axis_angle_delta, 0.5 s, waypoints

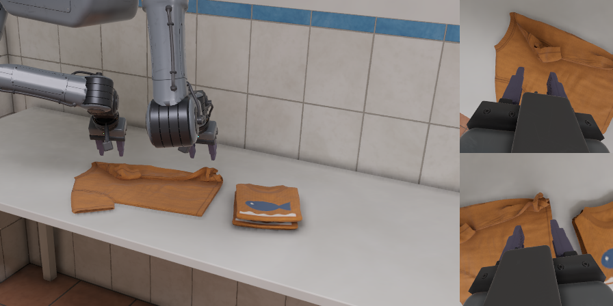R 346 -116 926, 48 21 -86, 42 -91 2, 50. L 190 93 926, 40 33 -85, 61 -80 -2, 44. Base. Camera -864 -1082 1552, 75 54 -37, 60 -80 4

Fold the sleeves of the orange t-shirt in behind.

right position: 3.2 0.5 0.0; rotation: -0.35 0.15 0.93 28.4
left position: 2.4 2.0 0.0; rotation: 0.07 0.33 -0.94 33.6; gripper: 5.4
base: 0.0 0.0 0.0
